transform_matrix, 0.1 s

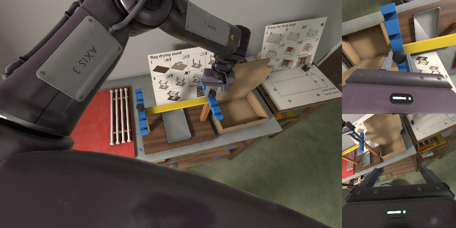R 320 -525 404, 64 42 -64, 33 -91 -26, 110. L 558 -31 270, 0 0 -100, -21 98 0, 33. Base. Head 17 60. Camera 118 16 806, 47 15 -87, 30 -96 0
right matrix: 0.689 0.331 0.645 0.320 0.044 -0.907 0.419 -0.525 0.723 -0.260 -0.639 0.404; gripper: 0.110
left matrix: -0.979 -0.206 -0.001 0.558 -0.206 0.979 -0.001 -0.031 0.001 -0.001 -1.000 0.270; gripper: 0.033
base: 0.000 0.000 0.000
head: 0.301 1.050

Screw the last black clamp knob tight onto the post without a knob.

right matrix: 0.688 0.331 0.646 0.320 0.044 -0.907 0.418 -0.525 0.724 -0.259 -0.639 0.404
left matrix: -0.978 -0.211 -0.002 0.558 -0.211 0.978 0.000 -0.031 0.002 0.001 -1.000 0.269; gripper: 0.048
head: 0.300 1.050
